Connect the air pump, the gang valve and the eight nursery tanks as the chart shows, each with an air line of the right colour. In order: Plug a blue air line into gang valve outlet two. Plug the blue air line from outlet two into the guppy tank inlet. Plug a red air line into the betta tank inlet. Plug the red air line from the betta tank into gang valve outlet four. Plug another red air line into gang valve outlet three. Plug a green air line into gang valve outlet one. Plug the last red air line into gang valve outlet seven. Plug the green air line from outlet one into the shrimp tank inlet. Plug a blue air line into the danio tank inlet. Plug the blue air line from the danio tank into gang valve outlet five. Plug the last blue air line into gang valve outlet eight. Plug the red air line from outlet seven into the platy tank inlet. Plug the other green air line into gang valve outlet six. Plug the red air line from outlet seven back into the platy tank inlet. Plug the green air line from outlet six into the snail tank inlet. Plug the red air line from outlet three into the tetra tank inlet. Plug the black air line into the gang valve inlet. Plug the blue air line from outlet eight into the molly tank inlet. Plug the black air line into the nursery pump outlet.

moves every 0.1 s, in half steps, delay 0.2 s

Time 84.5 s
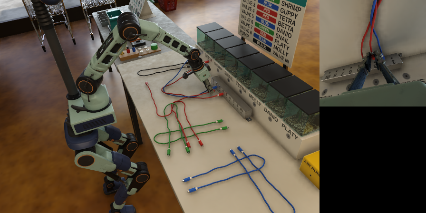C539 R548718550537592512469500595014e456602517

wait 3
R503500500
R506502501
R508504501
R511504502
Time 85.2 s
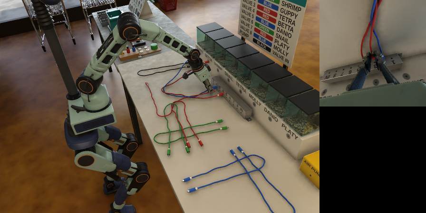C539 R548719550537592512469500595014e457602517

R511502502
R510502500
R510502500502500499500
R510504500
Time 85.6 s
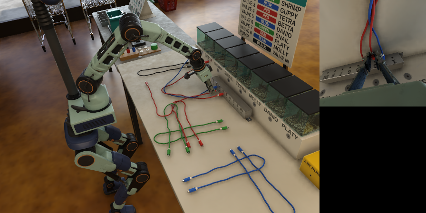C539 R550719551537592512469500595014e458604517

R511504502
R511502505
R511500505
R511500502
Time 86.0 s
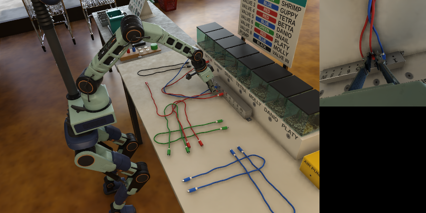C539 R553720551537592512469500595014e460605516

R513498505
R513500505
R516498506
R517498507
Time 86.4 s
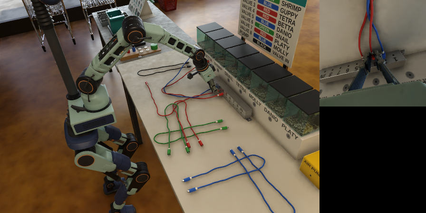C539 R554720551537592512469500595014e461607517

R520498508
R523498508
R524498510
R523496508e509510496
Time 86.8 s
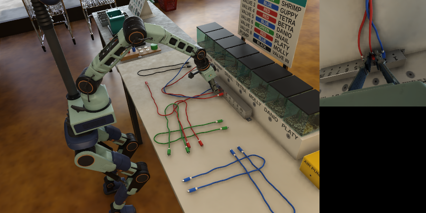C539 R555720552536593512469500595014e462608517

R527496510
R503504500500500500500
hold
hold
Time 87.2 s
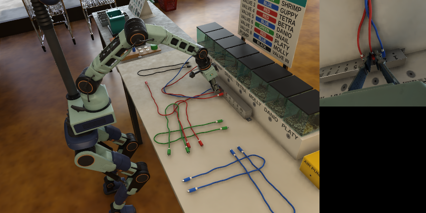C539 R557720552535593511469500595014e463609517

hold
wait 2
R500502500
R497502500500500500510
R497502500500500500508
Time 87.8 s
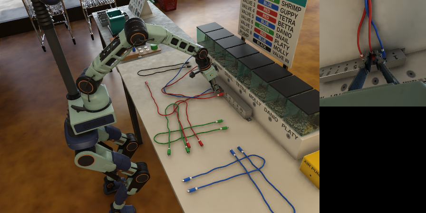C539 R557720552535593511469500595014e463609517

hold
hold
R499496498
R491478494
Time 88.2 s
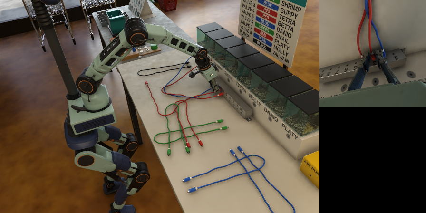C539 R556720552535593511469500595022e463609517

R481456487500500500508
R476426466500502500500
R478408437500504503500
R484418408500504503500
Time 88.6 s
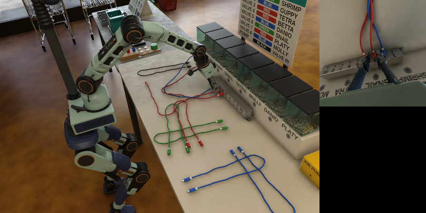C539 R553713550535593511469500595024e460605515

R492442388500504503500
R495468376500506503500
R497490372500506503500
R496518373500506503500
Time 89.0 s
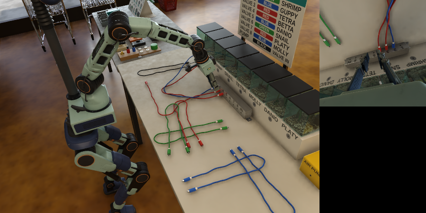C539 R550698529535593510473500596030e448597507

R495542376500506503500
R496566397500506500500
R496582422
R496572456498502501500
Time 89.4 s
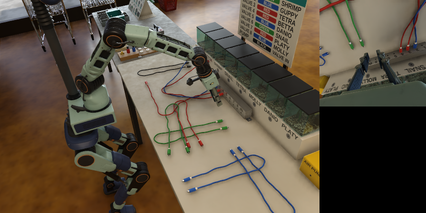C539 R549703502533594508477500597030e446599496

R498548484
R500522500
R500508500
hold
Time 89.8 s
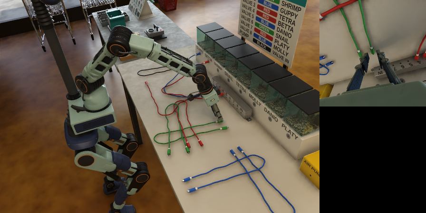C539 R548716494533594508478500598030e450605489

hold
hold
R500508500500502500500
R499516498500504500500
R500522500500504500500
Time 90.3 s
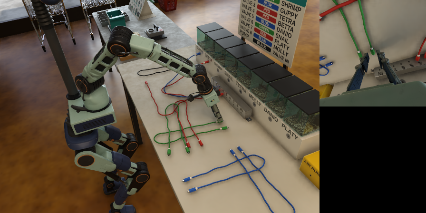C539 R548717494533594507479500598030e450605490

R500522500
R498520501
R500516500
R500510500
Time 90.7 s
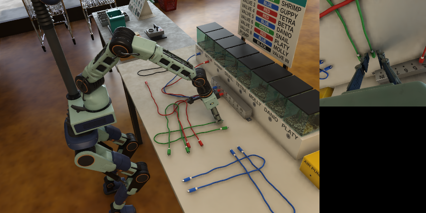C539 R548722494533594507481500598030e452607490

hold
R500504500
R500504500500500500490
R500504500500500500490
R500504497500500500473
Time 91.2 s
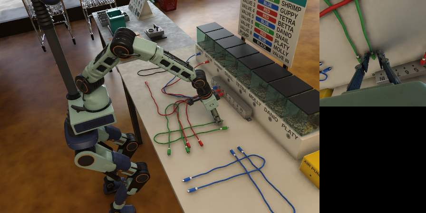C539 R548723494533594507481500598030e452608490

hold
hold
R500502500
hold
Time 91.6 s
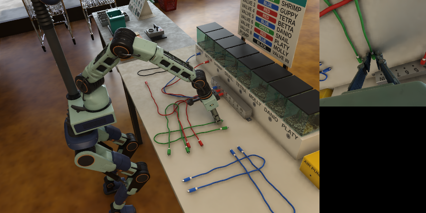C539 R548723494534594507481500598015e452608489

hold
R500500500
R500492500
R500480500
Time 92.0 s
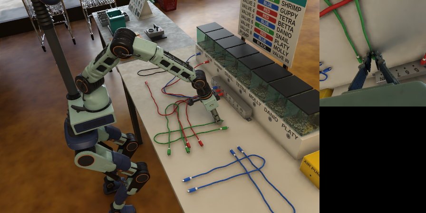C539 R548723494534594507481500598014e452608489

R500460500e483486500
R500446500e478480501
R501442502e478478503
R501442502e479480505
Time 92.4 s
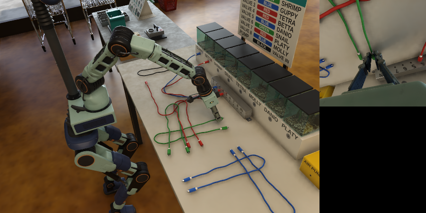C539 R548717494534594506481500598014e450606490

R500442500
R500440500
R503442500
R502448499
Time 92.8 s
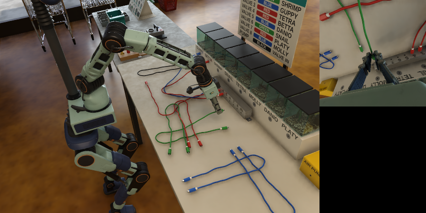C539 R548704494534594506481500598014e446601491

R500468500
hold
hold
hold
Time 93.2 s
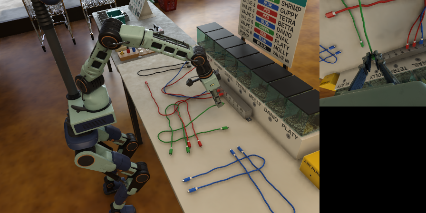C539 R548695494534594507481500598014e443598493

R500500500
R498500501
R487502516
R475504537
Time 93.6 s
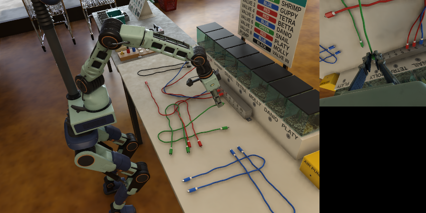C539 R548696494534594507481500598014e443598493

R456504566499498498500
R439508587
R431510596500496500500
R432510598
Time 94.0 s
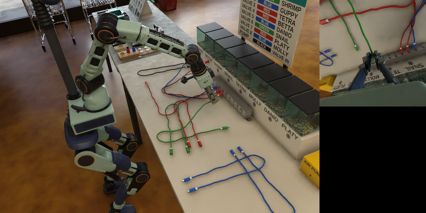C539 R541697505535594507480501598014e439594497

R430510599503496500500
R432510598502494499500
R435512598e466480539
R437512601501496502500
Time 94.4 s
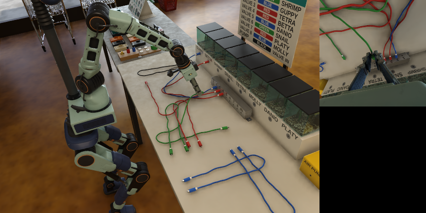C539 R526699526535593508477500597014e430586508

R442512605501494502500
R458514606502494499500
R501520598502494499500
R546524585
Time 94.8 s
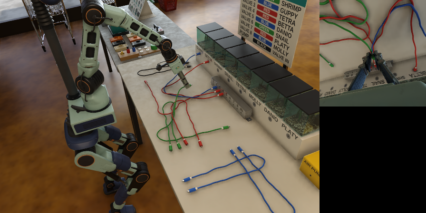C539 R513702549536593509474501596014e424583517

R586528562503496500500
R603532537502496499500
R604544522502496496500
R592554515
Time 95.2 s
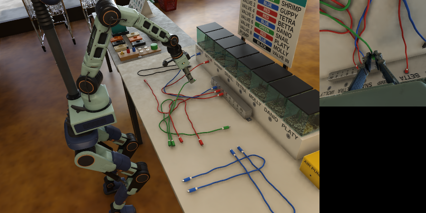C539 R525707565535593511470500596014e437588523

R563546509
R532530504e531526502
R513514501
R507506500
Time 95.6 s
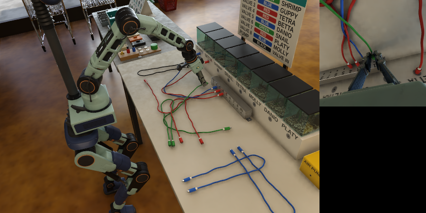C539 R542717568536593512469500595014e454600525

hold
hold
hold
hold
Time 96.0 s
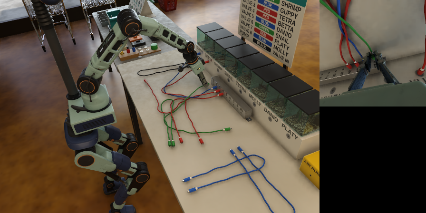C539 R543718568537592512469500595014e456602525

hold
R502502499
R507504500
R510504500
R510504500
R512504499499498498500
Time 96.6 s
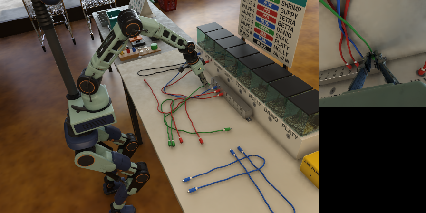C539 R544719568536592512469500595014e457602525

R513504501
R511504502
R511502502
R511500502
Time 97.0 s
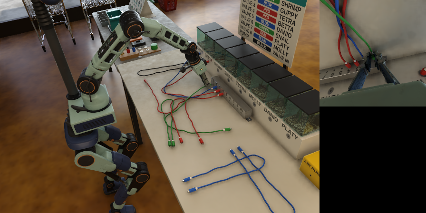C539 R547720568537592512468501595014e458604525

R511500505
R511500505
R512500504
R515500504
